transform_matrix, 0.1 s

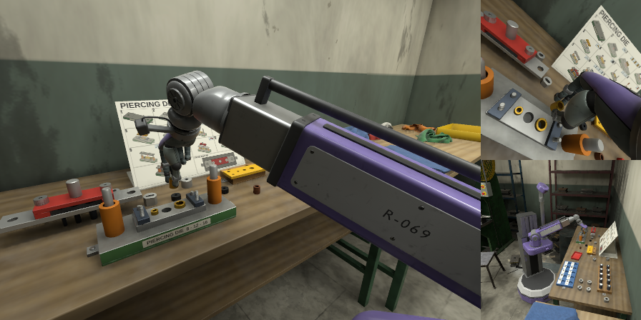R 317 573 104, 0 0 -100, 74 68 0, 15, tips 15 33 122, 24 62 123, 6 63 123, -8 30 72, -17 31 64. Base. Camera -147 339 323, 93 14 -33, 15 -99 0
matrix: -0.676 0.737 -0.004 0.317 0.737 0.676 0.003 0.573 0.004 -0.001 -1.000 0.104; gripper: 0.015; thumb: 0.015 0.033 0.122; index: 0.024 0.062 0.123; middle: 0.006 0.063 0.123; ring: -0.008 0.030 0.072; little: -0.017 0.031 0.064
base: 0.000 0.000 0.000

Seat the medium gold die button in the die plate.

matrix: -0.676 0.737 0.000 0.314 0.737 0.676 0.002 0.573 0.002 0.001 -1.000 0.105; gripper: 0.000; thumb: 0.015 0.036 0.121; index: 0.023 0.061 0.123; middle: 0.006 0.061 0.123; ring: -0.008 0.030 0.073; little: -0.017 0.031 0.066
base: -0.035 0.001 0.001
